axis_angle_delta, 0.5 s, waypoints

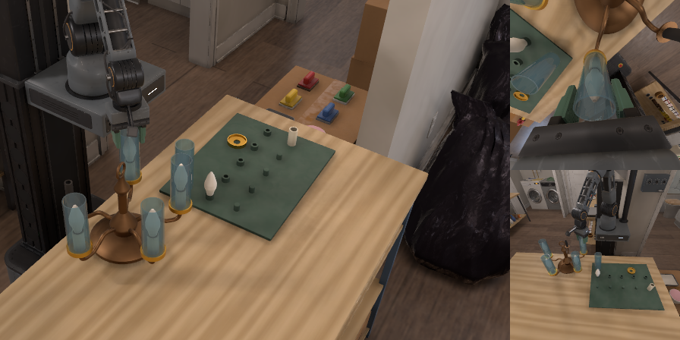R 338 -192 216, 0 0 -100, -57 -82 0, 51. Base. Camera 1191 -1239 1259, -33 69 -64, 87 49 9

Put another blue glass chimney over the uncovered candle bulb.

gripper: 7.0
base: 0.0 0.0 0.0
